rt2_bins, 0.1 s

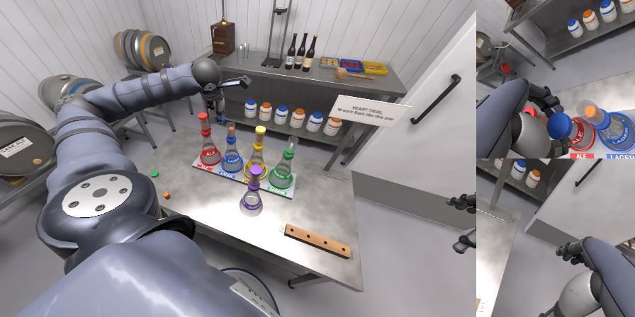R 499 -239 342, 0 0 -100, 100 0 0, 96, tips 15 -12 123, 21 106 124, 4 106 125, -13 107 122, -28 104 102. L 475 432 331, -1 0 -100, -76 -65 1, 33, tips 15 -22 124, 24 -70 125, 6 -71 125, -10 -42 56, -22 -41 51. Head 39 48. Camera 112 49 685, 52 42 -75, 63 -78 0

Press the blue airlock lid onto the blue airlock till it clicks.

0 128 128 128 128 128 128 0 128 128 128 128 128 128 128 128 128 128 128 128 128 128 128 135 126 125 128 128 128 206 128 128 128 128 128 128 128 128 128 128 128 128 128 128 128 128 128
